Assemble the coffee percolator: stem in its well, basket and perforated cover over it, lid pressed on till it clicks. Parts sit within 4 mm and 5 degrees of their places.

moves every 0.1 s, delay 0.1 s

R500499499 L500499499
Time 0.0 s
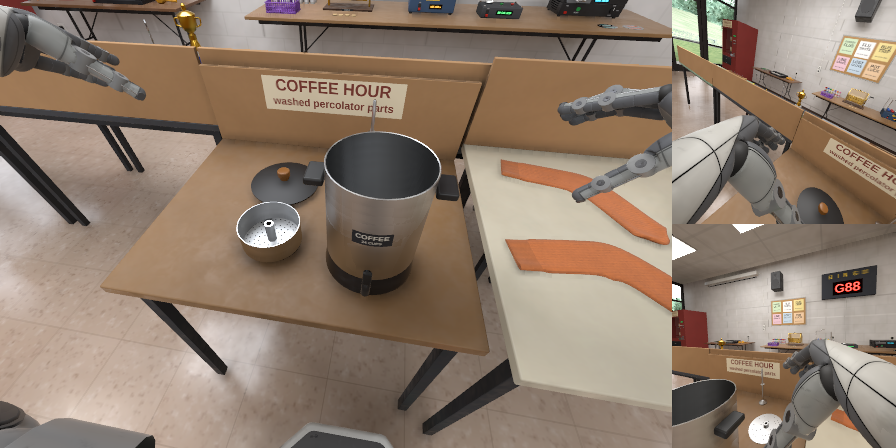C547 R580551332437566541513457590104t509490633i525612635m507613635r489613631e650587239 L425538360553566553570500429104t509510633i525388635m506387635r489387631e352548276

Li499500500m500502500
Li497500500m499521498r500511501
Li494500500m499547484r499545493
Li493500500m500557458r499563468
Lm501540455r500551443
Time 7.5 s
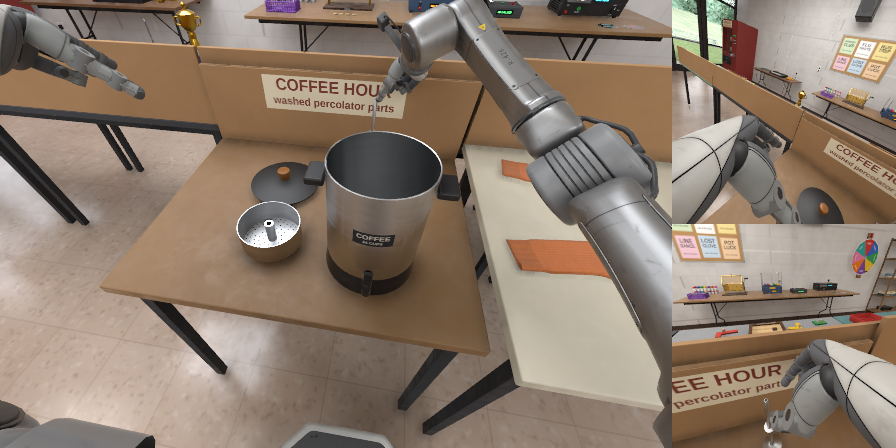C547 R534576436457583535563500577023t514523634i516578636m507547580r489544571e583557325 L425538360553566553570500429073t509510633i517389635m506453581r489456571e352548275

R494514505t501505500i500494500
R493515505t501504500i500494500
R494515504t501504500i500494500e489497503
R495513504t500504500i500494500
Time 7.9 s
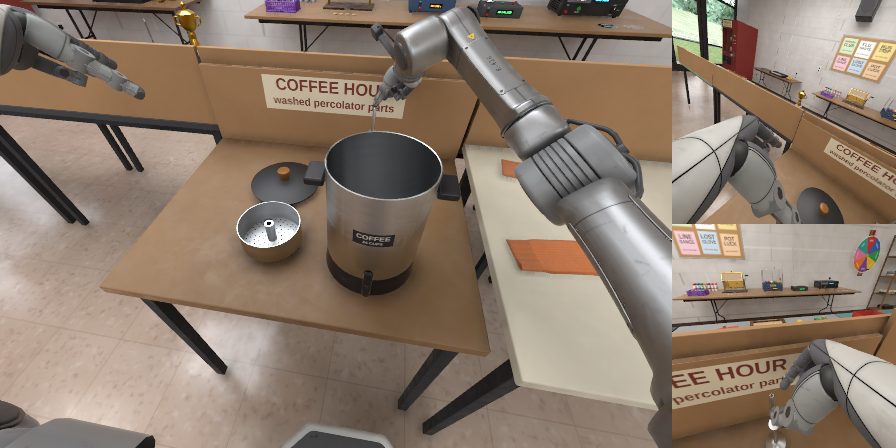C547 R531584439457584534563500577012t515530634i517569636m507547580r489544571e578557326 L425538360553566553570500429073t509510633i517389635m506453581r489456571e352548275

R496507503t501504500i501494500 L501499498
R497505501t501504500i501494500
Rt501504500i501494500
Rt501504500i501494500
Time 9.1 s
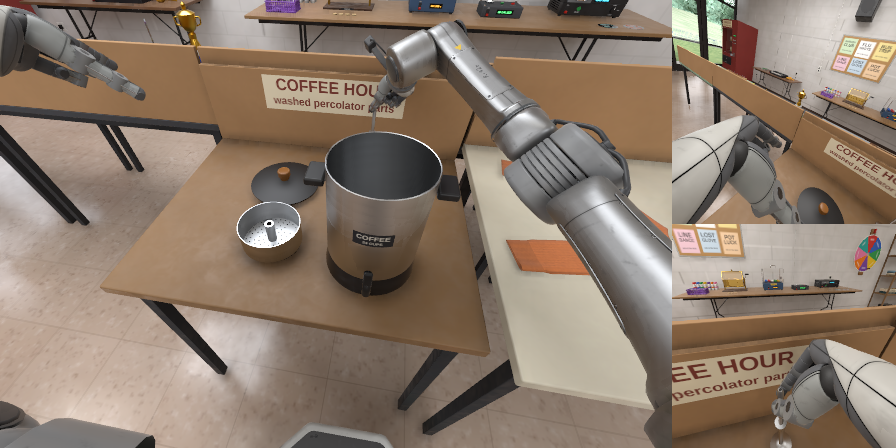C547 R529587441457584535563500577000t516538634i518558635m507547576r489544567e576558326 L425538360553566553570500429073t509510633i517389635m506453581r489456571e352548275

Rt502516495m500500497r500500497
Rt501516495i502483493m500500497r500501497
R501497499t501516495m500500497r500501497
R501489498t502516495m500500497r500501497
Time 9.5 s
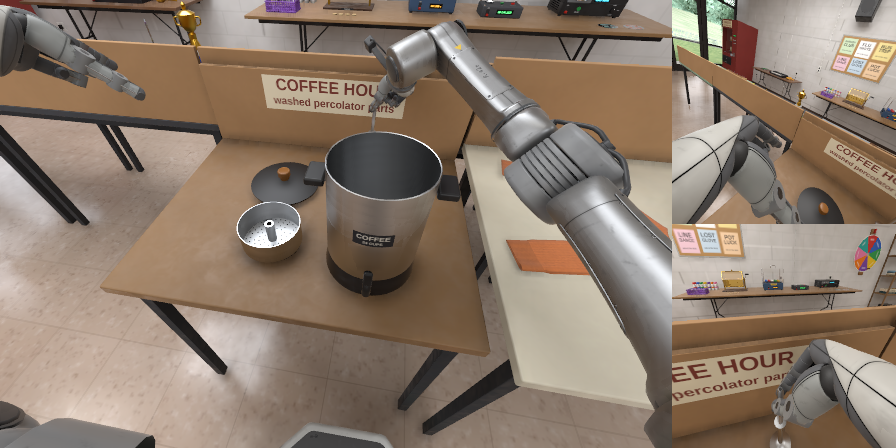C547 R529587441457584535563500577000t516537634i518557636m507547571r489544563e576557326 L425538360553566553570500429073t509510633i517389635m506453581r489456571e352548275

R501479497500499500500t501512497i502489496m500501497r500501498
R501465493500496500500t500508498i501493498r500501499
R501455488500494500500t500508498r500501500
R500449482500492500500t501510497i502490497
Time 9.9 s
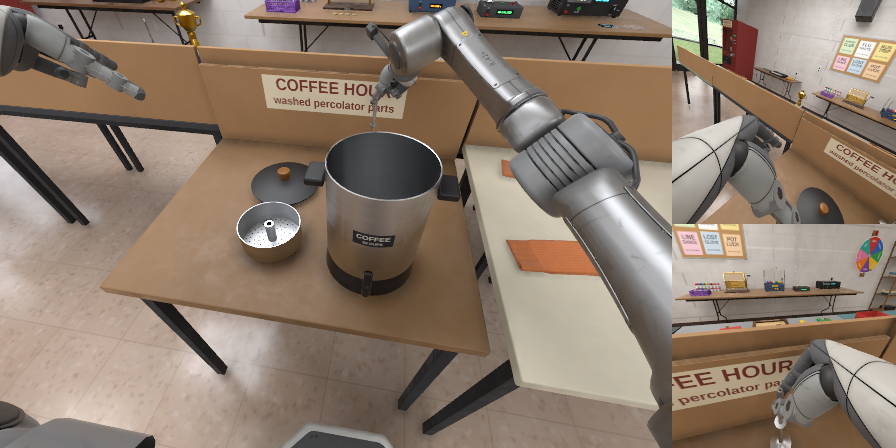C547 R529573438456584533560500580000t516537635i517559636m507548568r489546561e579551326 L425538360553566553570500429073t509510633i517389635m506453581r489456571e352548275

R501449476500491500500t501511497i502488496r500501500
R501450471500491501500t501513496i502487495r500501499e518487496
R500452467500490501500t501514495i502485494e517490496
R499455465500490500500t501516495i503484494
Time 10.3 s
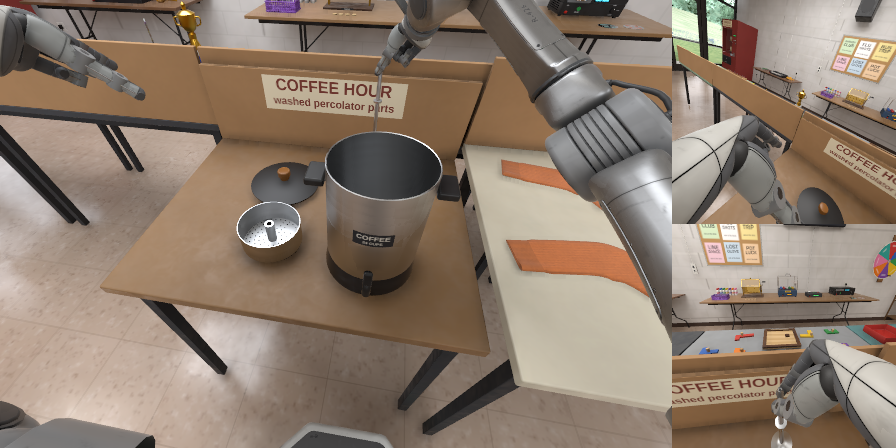C547 R529555429452583528550500586000t516537635i518558636m507548568r489547561e587545324 L425538360553566553570500429073t509510633i517389635m506453581r489456571e352548275

R499455464499490500500t501517494i503484493m500501499
R499456463499491500500t501517494
R499456461499491500500t501517494
R499458460499492501500t501516495
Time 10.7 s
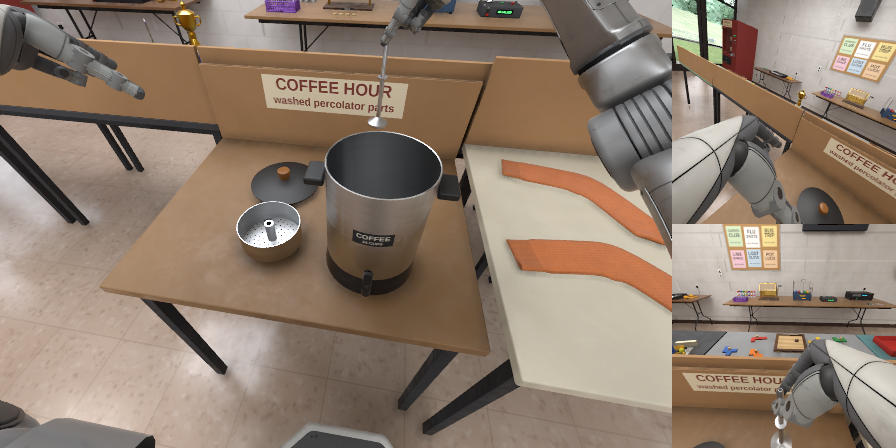C547 R528534411449584520537499593000t516538634i518558636m507549567r489547560e594538321 L425538360553566553570500429073t509510633i517389635m506453581r489456571e352548275

R498458460499493501500t501516495e506486496
R497461459500494500500t501516495e507486495
R496464456500495500500t501516495e507484495
R497467452499496500500t501516495i503484494e508485494
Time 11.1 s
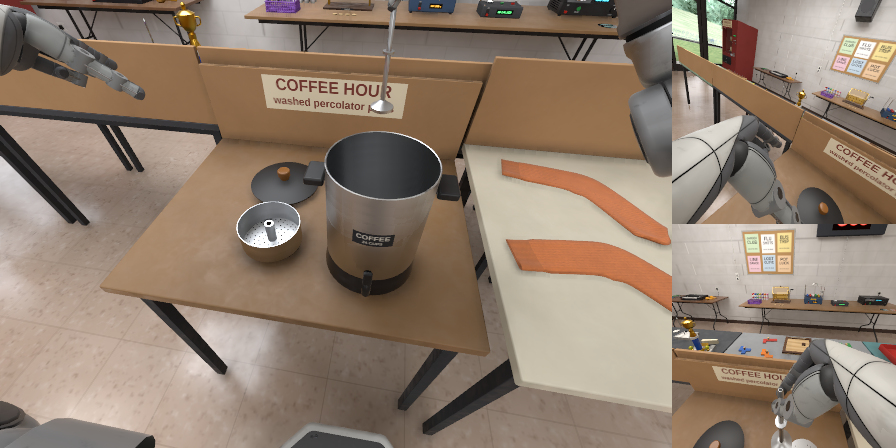C547 R527520396448584517529499596000t516538634i518558636m507549567r489547560e599532319 L425538360553566553570500429073t509510633i517389635m506453581r489456571e352548275

R496472450499497500500t501516495
R496481447499498500500t501516495
R495490445499498501500t501516494
R496503446t501516494
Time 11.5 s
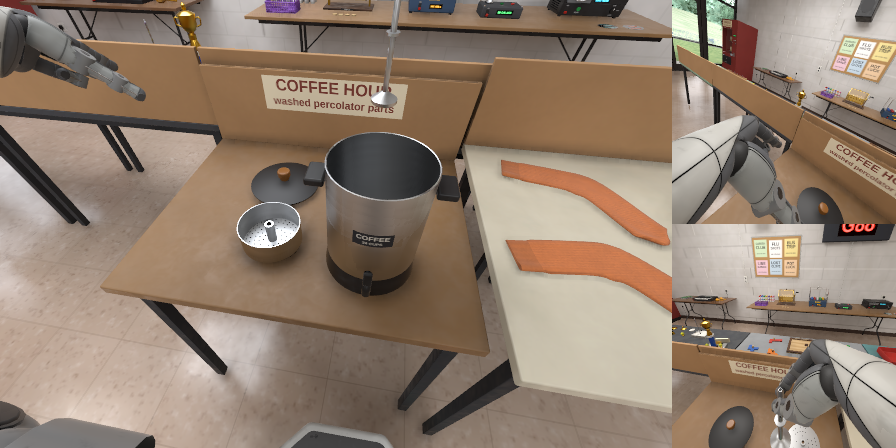C547 R525510375447583515526499596000t517538634i520558636m507549567r489547560e604527315 L425538360553566553570500429073t509510633i517389635m506453581r489456571e352548276

R496516449t501516494e518501490
R497531457499500500500t501515495i501483493
R498543466t501515495
R499550477498501500500t502515495
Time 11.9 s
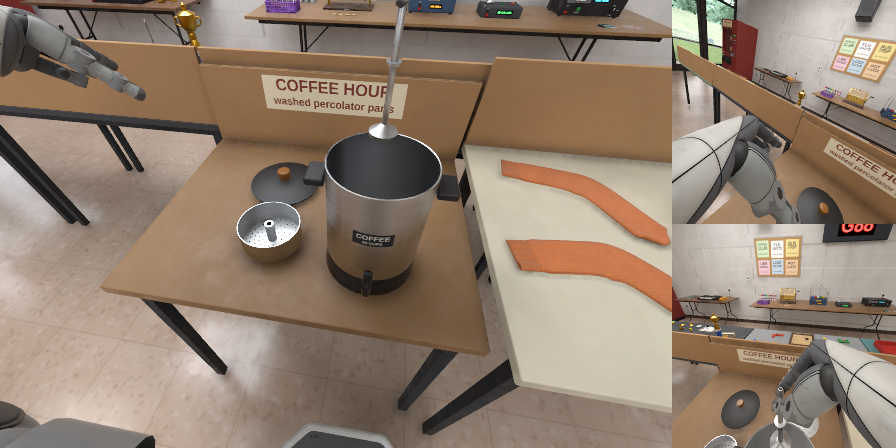C547 R523519355447583516526499596000t517538634i518558636m507549567r489547560e612532312 L425538360553566553570500429073t509510633i517389635m506453581r489456571e352548276

R499554486t501515495
R500556492499501500500t501515495e510538497
R501556496t501516495e510540496
R501555498t501515495e508540494
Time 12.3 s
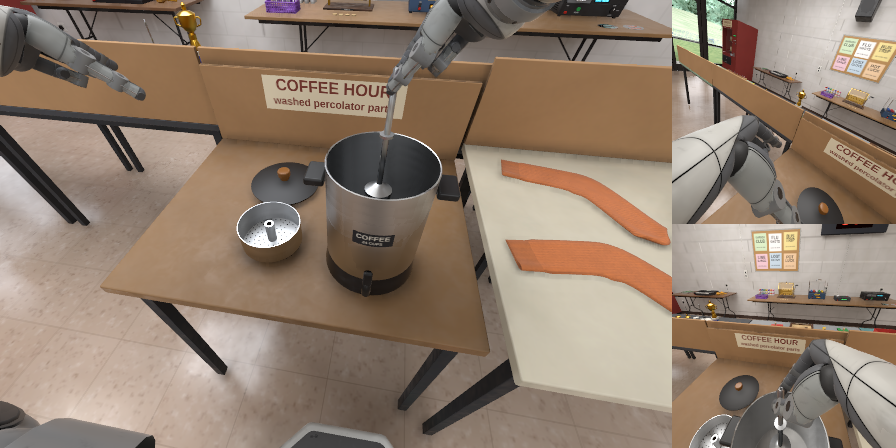C547 R522545350447583516528500596000t517538634i518558636m507549567r489547560e617546310 L425538360553566553570500429073t509510633i517389635m506453581r489456571e352548276

R501553498t501513496i503486495
R501544498t501512496i502487495
R501533498t501513496
R501517499t501514495i502485494
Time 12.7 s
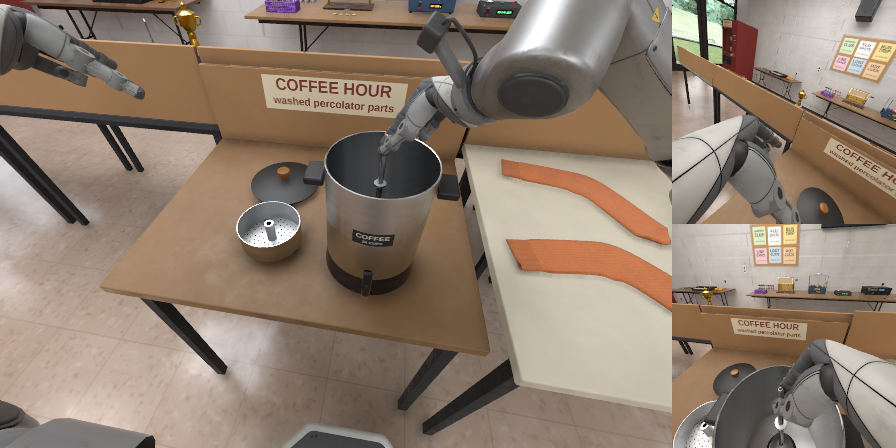C547 R522563350447583515528500596000t516538634i518558636m507549567r489547560e620559307 L425538360553566553570500429073t509510633i517389635m506453581r489456571e352548276

Rt501512496i502488495
Rt500507498i501492497
Rt500508498m500499501r500500501
R501499499t500508498r500499501
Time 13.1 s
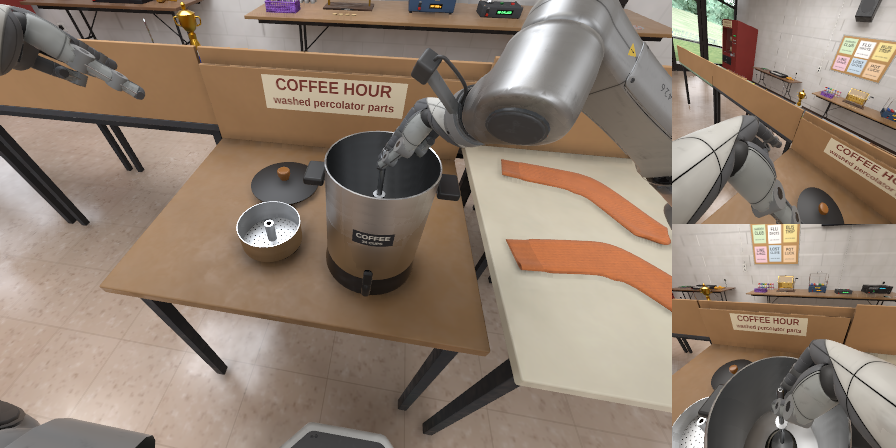C547 R522566350447583515528500596000t516537634i518558636m507549567r489547560e620560306 L425538360553566553570500429073t509510633i517389635m506453581r489456571e352548276

R501502499500500501500t500508498m500499502
R501504499500500502500
R501506499
R500507499
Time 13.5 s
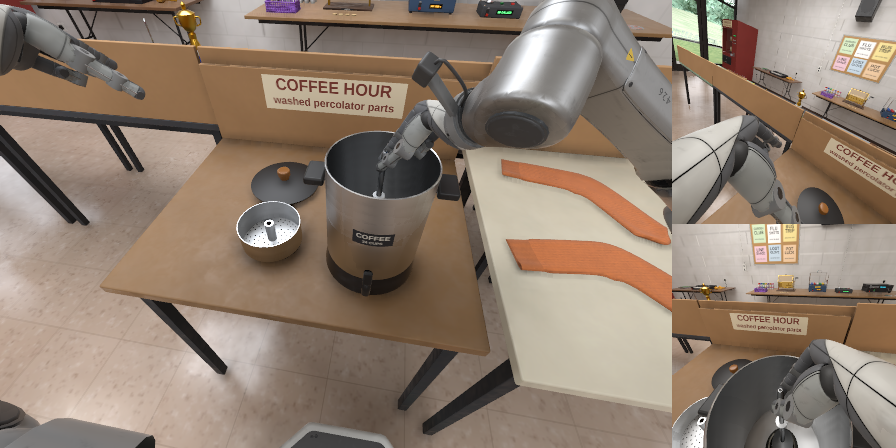C547 R522568350446583515528501596000t516537634i518558636m507548569r489546561e621562306 L425538360553566553570500429073t509510633i517389635m506453581r489456571e352548276

R500507498
R501508498t500508498i501493498r500500501
R501508499t500508498
R501508499t500508498
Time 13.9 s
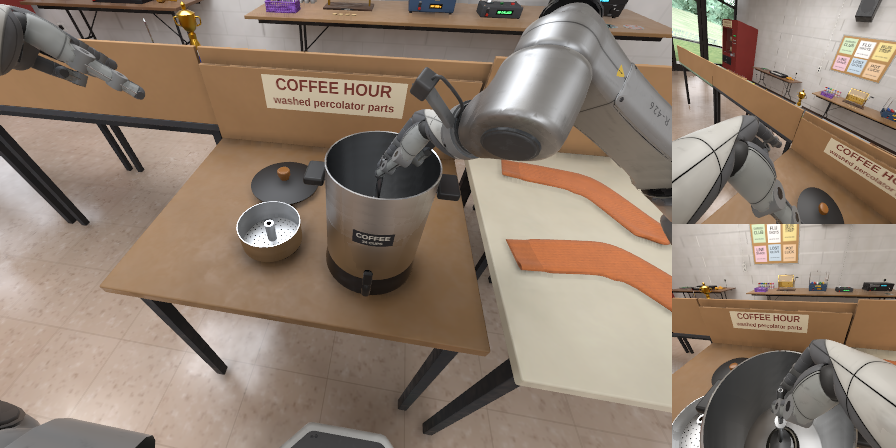C547 R522572350446583515528501596000t516537634i517559636m507548570r489546562e621564305 L425538360553566553570500429073t509510633i517389635m506453581r489456571e352548276

Rt500508498i501492497
Rt500508498
Rt500508497
R501500499t500508498
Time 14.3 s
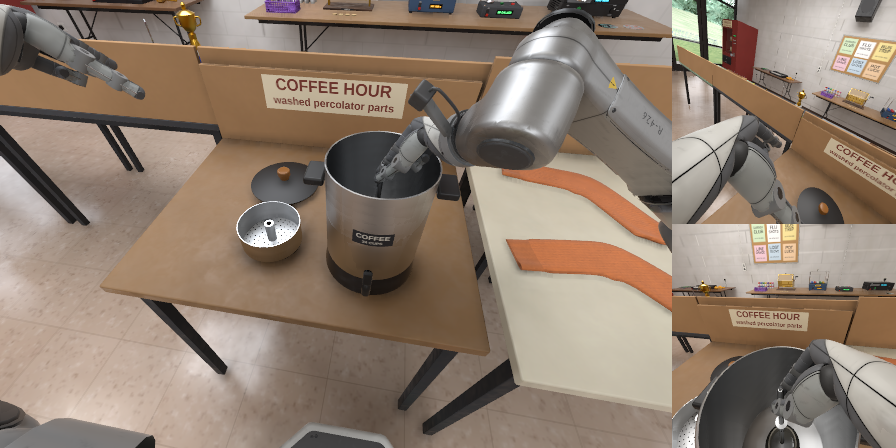C547 R522573350446583515528501596000t516537634i518558636m507548570r489546562e622565304 L425538360553566553570500429073t509510633i517389635m506453581r489456571e352548276

Rt500508498
Rt500508498
Rt500504499i501496499
R501499499t500500499i500501500
R501494499t500499500
R501485499
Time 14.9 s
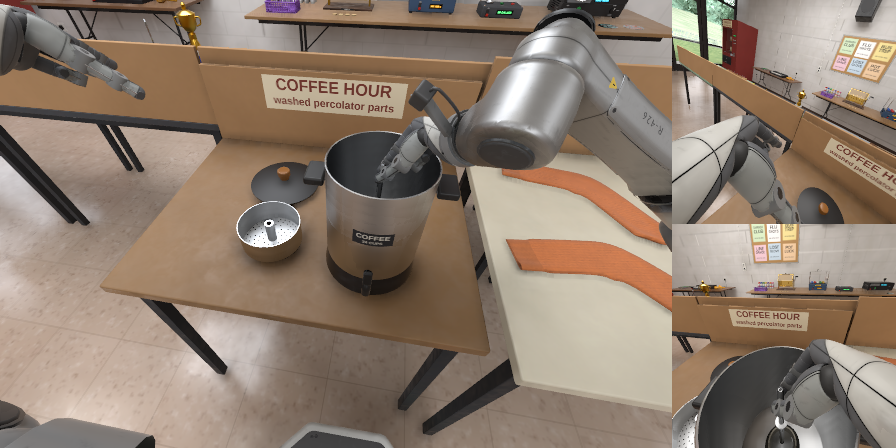C547 R522572350446583515528501596002t516536634i518560636m507548570r489546562e622565305 L425538360553566553570500429073t509510633i517389635m506453581r489456571e352548276

R502475500t500499500i500501500
R504466503e496483506
R512465511t499495500i499506500m500500501r500500501
R524473523500501500500t499493500i499511500m500498504r500498505
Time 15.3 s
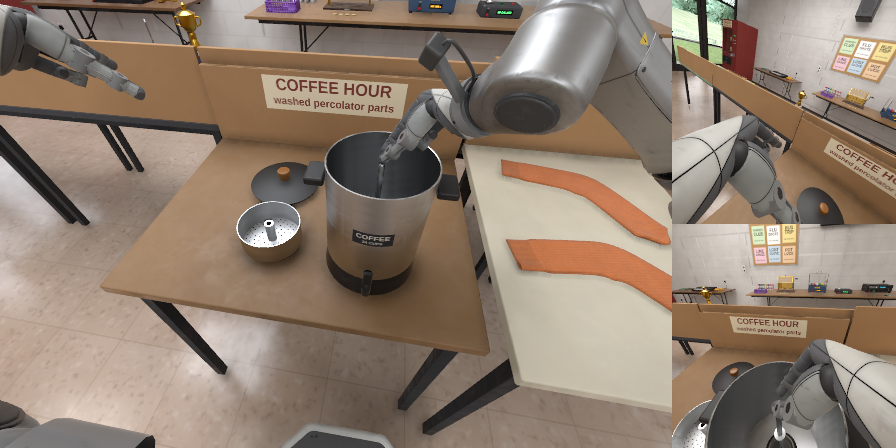C547 R524560352446583515528501596004t516534634i517561636m507548570r489546562e621558306 L425538360553566553570500429073t509510633i517389635m506453581r489456571e352548276

R534482533500503500500t499490500i499513500m500497505r500499506
R538491538500503500500t498490500i499513500m500498505r500499506
R538501538500503500500t498489500i499511500m500500502r500499504
R536512538501503500500t499491500i500509500m500500502
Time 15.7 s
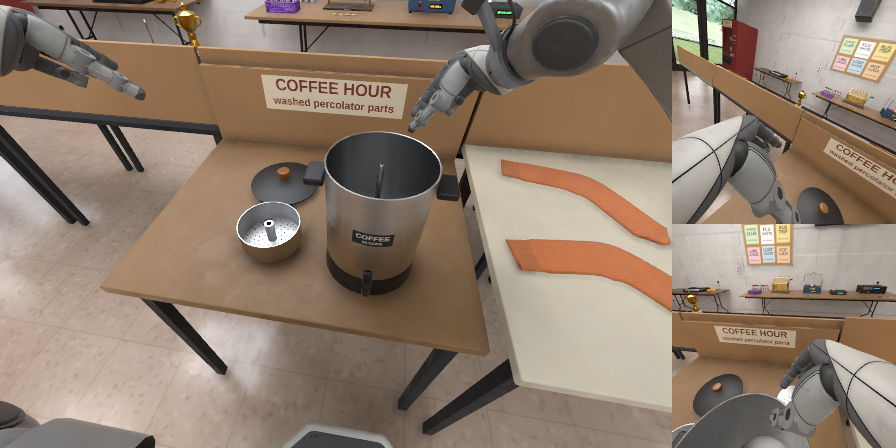C547 R539556368447583516531502595023t514522634i516578636m507545576r489544570e627556301 L425538360553566553570500429073t509510633i517389635m506453581r489456571e352548276

R533523537501503500500t499495500m500502504e505519492
R530532535t500499500r500500501
R526539532501502499500t500501500m500501503
R522543529
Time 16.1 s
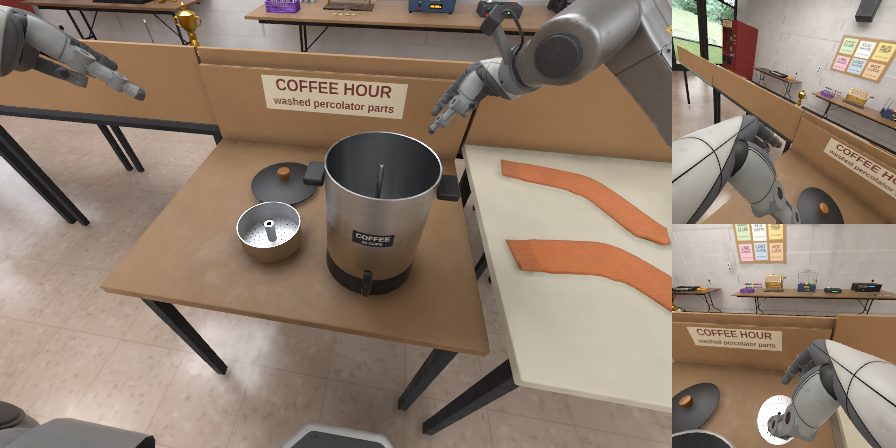C547 R553571385448583518534501594031t513518634i517583636m507547580r489543571e629564298 L425538360553566553570500429073t509510633i517389635m506453581r489456571e352548276

R517546526t500501500
R513549524
R507552520501500499500e491529499
R502554517e489530499
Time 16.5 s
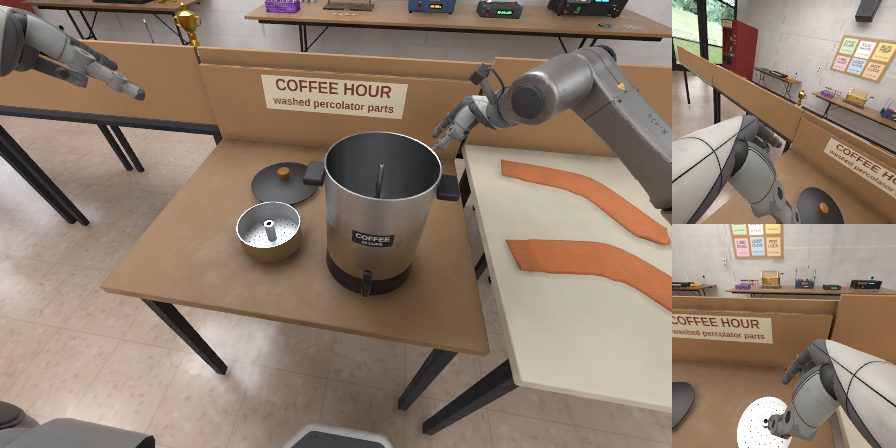C547 R558589395448584518534501594030t513518634i517583636m507547580r489543571e627574296 L425538360553566553570500429073t509510633i517389635m506453581r489456571e352548276

R497555513501499500500e487530500
R493555510500499500500e486528500
R490549507e486525500
R489540504501499500500e487520501
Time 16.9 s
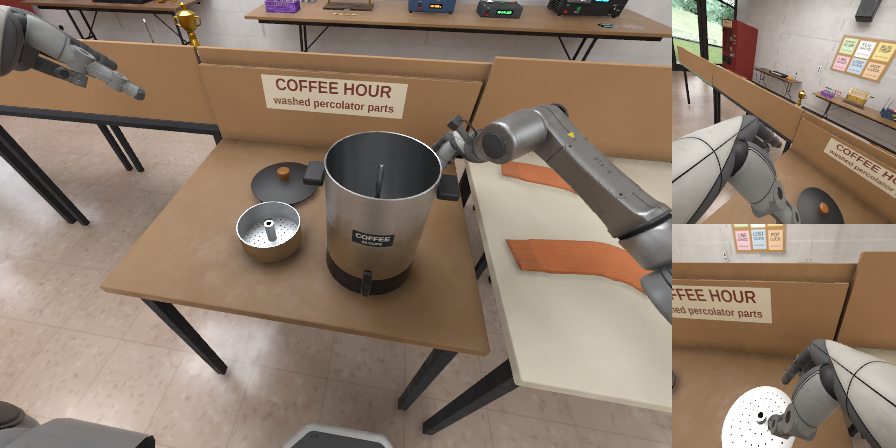C547 R556612400448584517533501594030t513519634i517583636m507547580r489543571e622586296 L425538360553566553570500429073t509510633i517389635m506453581r489456571e352548276

R493526502e491514500
R497511500
hold
hold
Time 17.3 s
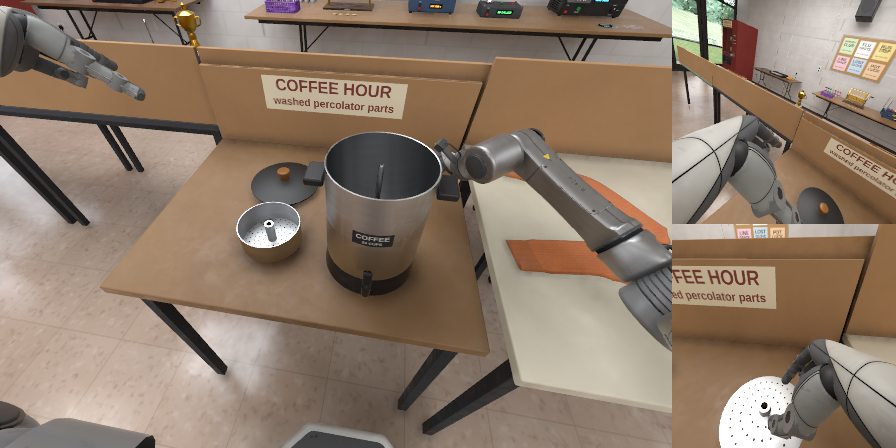C547 R554619401448584517532500595030t513518634i517583636m507547580r489543571e620589296 L425538360553566553570500429073t509510633i517389635m506453581r489456571e352548276

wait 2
L501500499t500496501i499502501
L501501499t501493501i499505501
L501501499t502490501i500509501
Lt502490500i500510500
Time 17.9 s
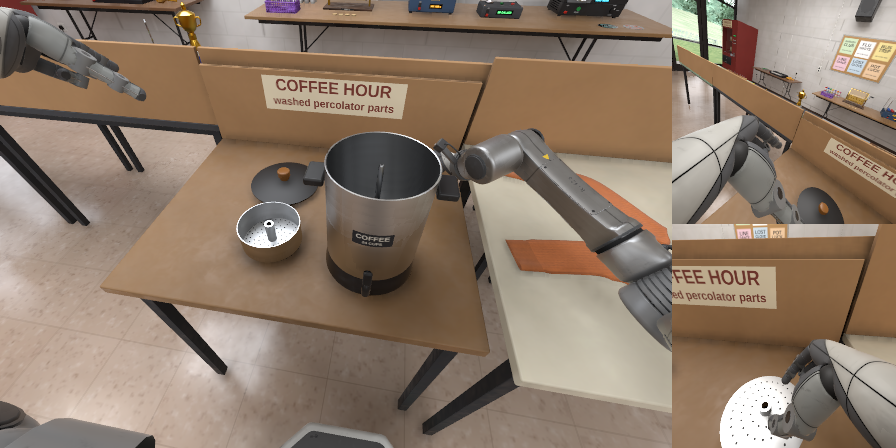C547 R554619401448584517532500595030t513518634i517583636m507547580r489543571e620589296 L425539360553566553570500429062t510503634i516395636m506453581r489456571e352549276

Lt501491500i500510500
Lt502491500i500509500
Lt502491500i500510500
Lt502490500i500509500
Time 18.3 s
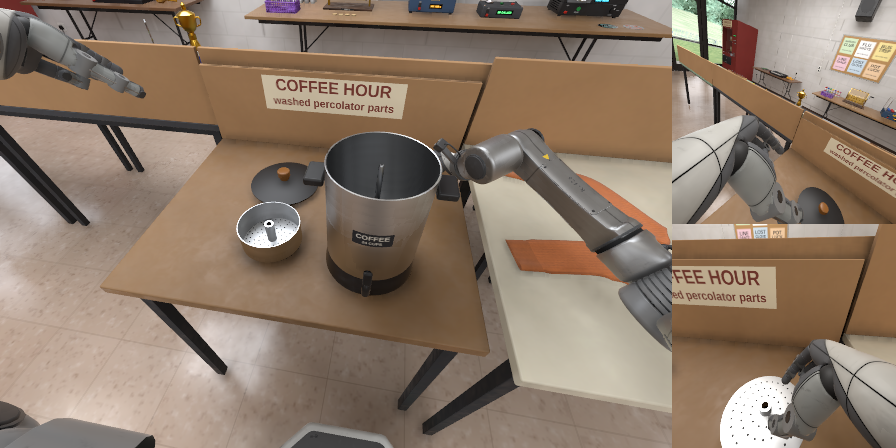C547 R554619401448584517532500595030t513518634i517583636m507547580r489543571e620589296 L425539360553566553570500429046t512492634i516407636m506453581r489456571e352549276

L501498498t502491500i500509500
L501498497t500498500i500504500
Lt500499500i500503500
L501499498t500499500
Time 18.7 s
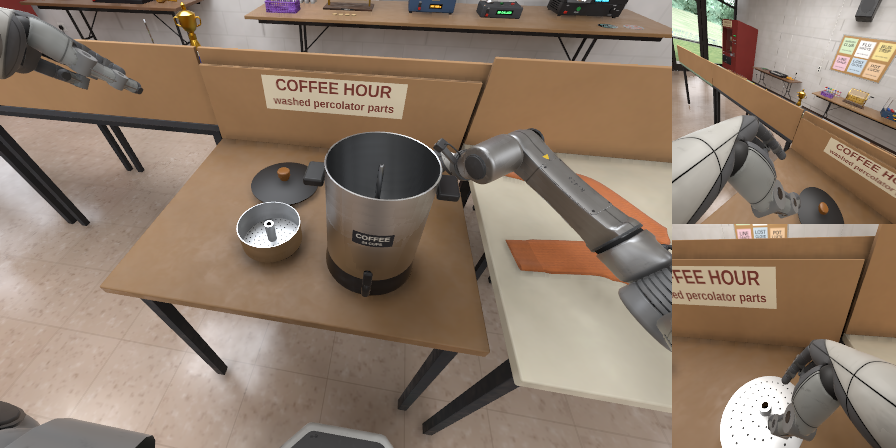C547 R554619401448584517532500595030t513518634i517583636m507547580r489543571e620589296 L425539360553566553570500429033t513484634i516416636m506453580r489456571e352549276

hold
Lt500501500i500502500
L501500499t500495499i500507499m500500499r500500499
L502505501t501498500i500501500m501500500r500501500
L505515505498501502500r500500501e502503506
L509527510497501503500i500497500r500500501e503506510
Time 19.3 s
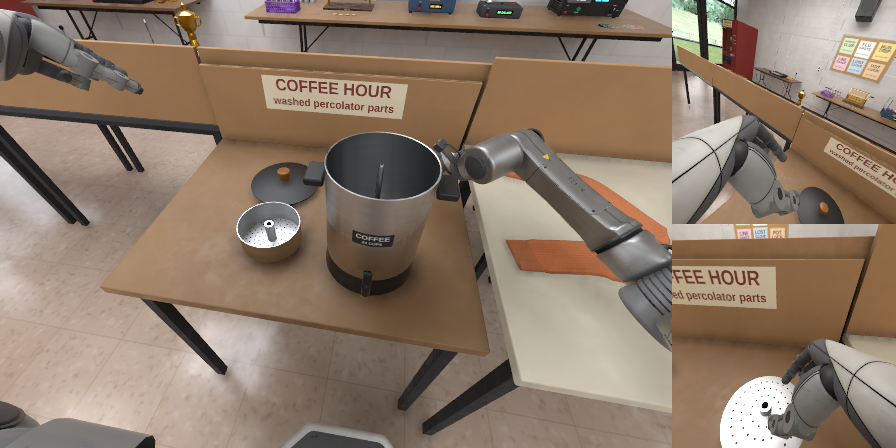C547 R554619401448584517532500595030t513518634i517583636m507547580r489543571e620589296 L426542361553568552570500429029t513481634i516419636m507453580r489457571e352549277

L513538513496502503500e503511513
L517548513495503504500m499500500e506514516
L521555511495504506500e506516518
L525560508495506507500e509516520
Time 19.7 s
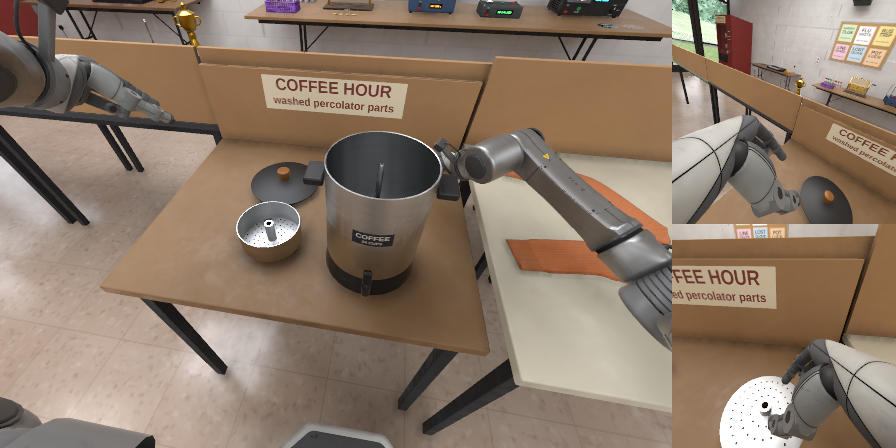C547 R554619401448584517532500595030t513519634i517583636m507547580r489543571e620590295 L431559366551573546568499426030t513481634i516418636m507453580r489457572e355555282

L529564504494507507500e510517522
L532563500495508507500e512516523
L533561494495510507500e513516522
L531556490496510507500e512515520
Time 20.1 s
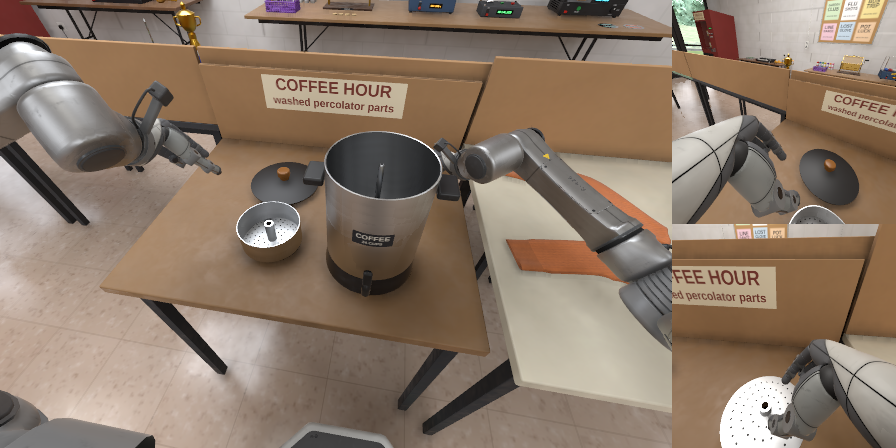C547 R554619401448584517532500595030t513518634i517583636m507547580r489543571e620589295 L443587367547581534559500419030t513481634i517418636m506453580r489457572e359561291

L528549487496510506500e512513518
L523540486497509505500e511508515
L518530488498507504500e508506512
L512519491498505503500e506504509
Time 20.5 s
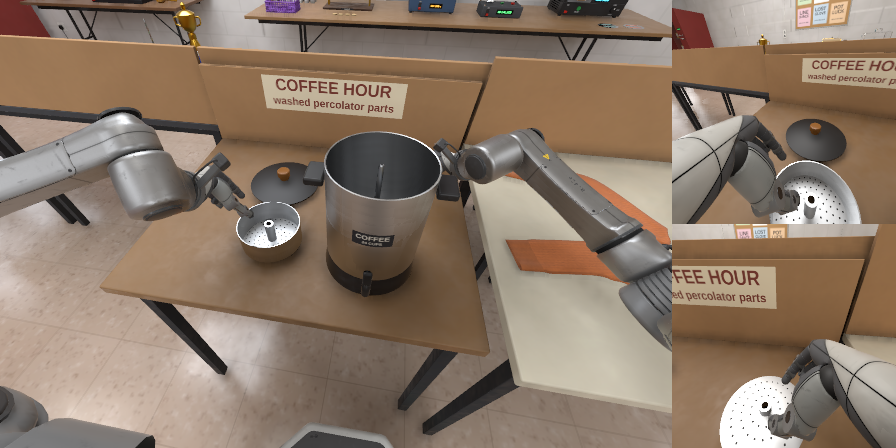C547 R554619401448584517532500595030t513518634i517583636m507547580r489543571e620589295 L455608362543587523547500412030t513481634i517418636m506453580r489457572e363565297

L507510494e504503506
hold
hold
hold
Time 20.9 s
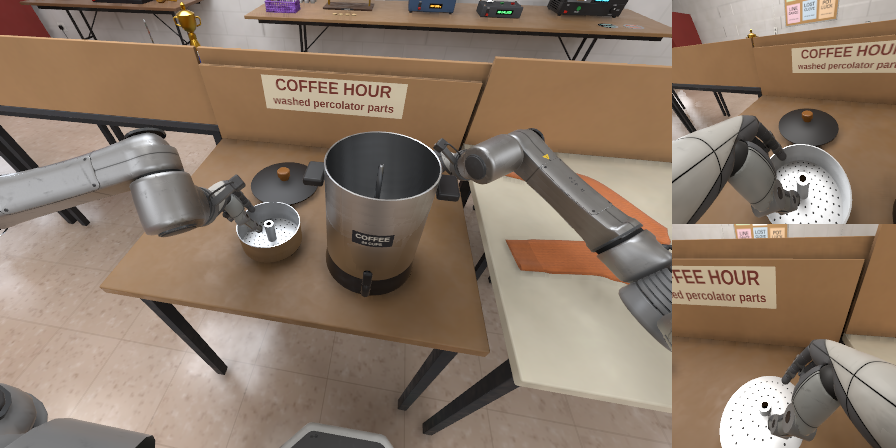C547 R554619401448584517532500595030t513518634i517583636m507547580r489543571e620589295 L457611360543588521545500411030t513481634i517418636m506453580r489457572e364565299

hold
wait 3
L502505501t501497500i500503500
L505511502501500500500t501495500i500505500
L508515503t501495500i500505500
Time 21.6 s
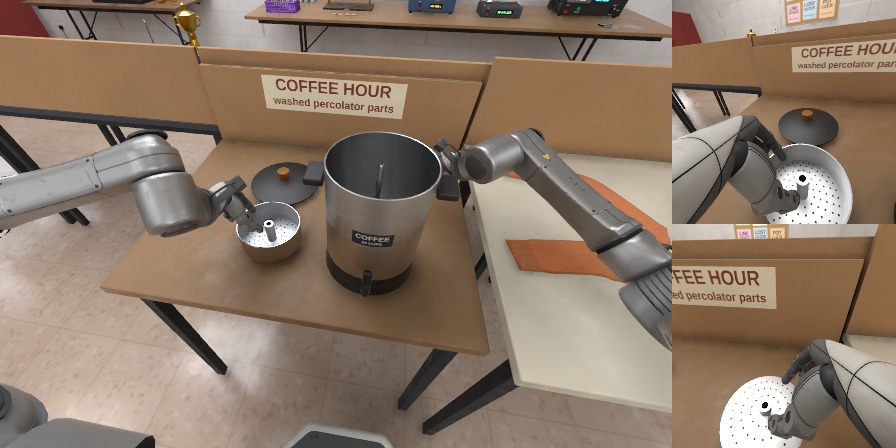C547 R554619401448584517532500595030t513518634i517583636m507547580r489543571e620589295 L457614361543588521545500411026t514479634i517420636m506453580r489457572e365567299

L509516503t501495500i500505500
L508515503t501496500i500505500
L507513502t501496500i500505500
L506509501t501496500i500505500
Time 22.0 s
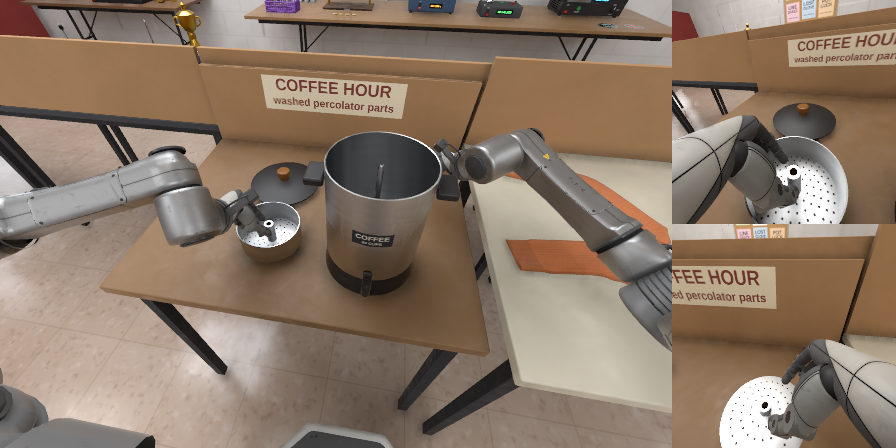C547 R554619401448584517532500595030t513518634i517583636m507547580r489543571e620589295 L461621363543588522545500411017t515473634i517427636m506453580r489457572e368574301

L504506500t501496500i500505500
Lt501496500i500505500
Lt501496500i500506500
Lt501496500i500506500
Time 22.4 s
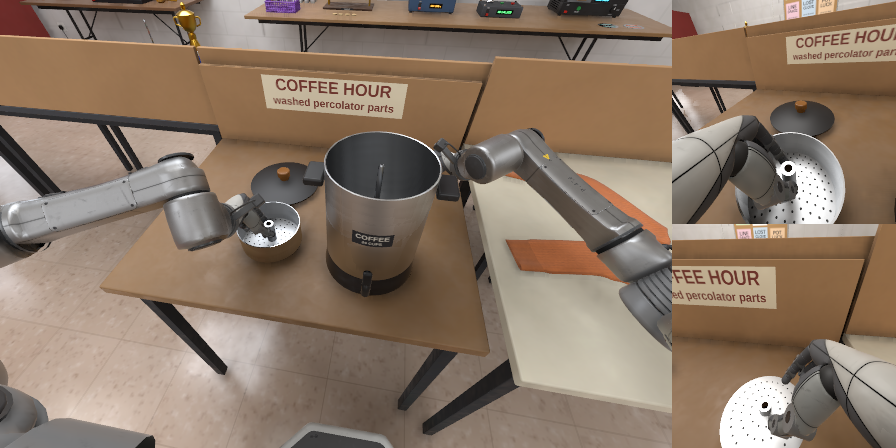C547 R554619401448584517532500595030t513518634i517583636m507547580r489543571e620589295 L462622363543588522545500411009t515469634i517432636m506453580r489457572e369575302

Lt500501500i500506500
Lt501494498i501508497m500500499r500500499
Lt501485496i502514495m500500497r500500497
Lt502477493i503518493m501500496
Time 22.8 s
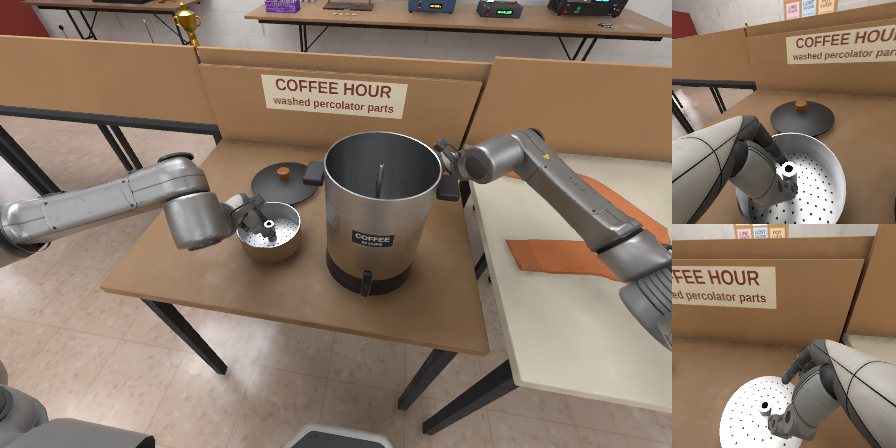C547 R554619401448584517532500595030t513518634i517583636m507547580r489543571e620589295 L462622363543588522545500411008t515469634i517436635m506453579r489457571e369575302

Lt502478493r500500497
Lt502479493i503519493m500500497r500500497
Lt502479494m500500497r500500497
L500497499t502480494m500500497r500500497
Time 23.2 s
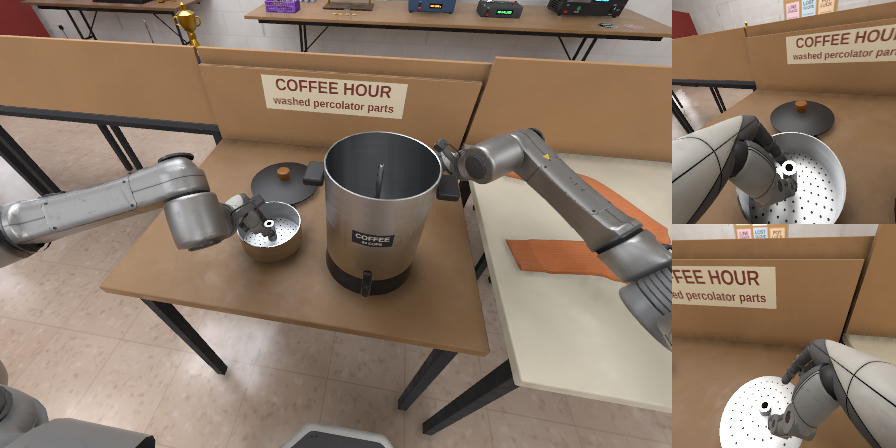C547 R554619401448584517532500595030t513518634i517583636m507547580r489543571e620589295 L462622363543588522545500411007t516467634i517435635m507453575r489457567e369575302

L500490499t502480494m500500497r500499497
L500481499t502480493m500500497r500499497
L500468500500502500500t502480493m500500497r500499497
L500456500500503500500t501480493m500500497r500499497
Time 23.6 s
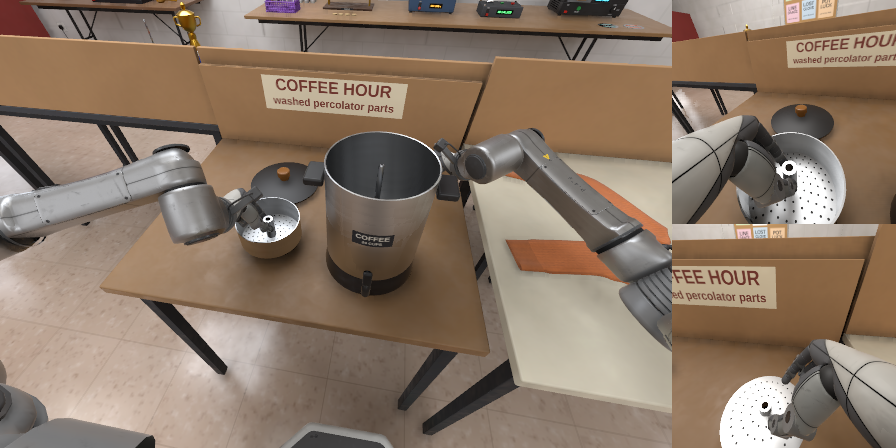C547 R554619401448584517532500595030t513518634i517583636m507547580r489543571e620589295 L462615363543588521544500410007t516467634i517435636m507453571r489455563e368571303

L500448500500503500500t501480493m500499497
L500446501500504500500t501480493r500499499
L499446502500505500500t501480493r500498499
L499446502500505500500t501480494m500499499
